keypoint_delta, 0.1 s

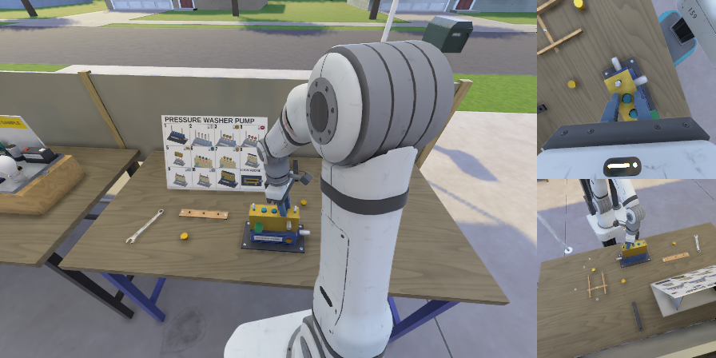R 54 539 447, 19 98 -9, -41 0 -91, 26. Base. Camera 703, 0 67 74, 100 0 0

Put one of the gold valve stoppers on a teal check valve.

R501479502500500500500500500 B500500500
